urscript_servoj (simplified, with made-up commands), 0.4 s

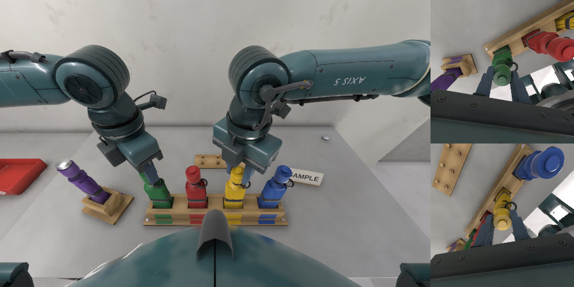R joints 104 27 -88 124 -75 90 -41, 307 -52 209, 0 0 -100, -66 -75 0, 31. L joints 106 48 -89 133 106 -92 45, 308 149 210, 0 0 -100, -65 -76 0, 31. Torso joints 347. Base. Head 0 45. Camera 110 0 498, 71 0 -71, 0 -100 0
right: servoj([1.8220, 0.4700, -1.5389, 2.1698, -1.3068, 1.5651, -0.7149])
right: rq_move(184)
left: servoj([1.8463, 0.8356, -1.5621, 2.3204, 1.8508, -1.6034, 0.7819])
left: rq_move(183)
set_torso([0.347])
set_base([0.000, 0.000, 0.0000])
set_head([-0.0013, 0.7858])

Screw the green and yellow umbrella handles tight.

right: servoj([1.9098, 0.4658, -1.6224, 2.1697, -1.2639, 1.4874, 0.2410])
right: rq_move(196)
left: servoj([1.7758, 0.8325, -1.4867, 2.3237, 1.8283, -1.6482, -0.1868])
left: rq_move(195)
set_torso([0.346])
set_base([0.000, 0.000, 0.0001])
